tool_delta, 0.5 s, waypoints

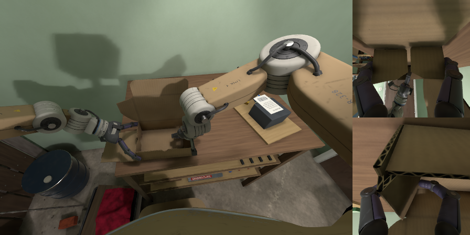R 46 526 321, -5 92 39, -99 0 -12, 30, tips 0 -24 129, 0 22 130. L -152 504 291, 73 68 10, -13 -1 99, 126, tips 0 77 144, 0 -86 138. Base. Head -9 50. Camera 542, 0 77 63, 100 0 0

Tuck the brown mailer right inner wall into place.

R506494496502485502471t500523489i500468483 L500500501500500499500t500516489i500487492 B500500500 E501500
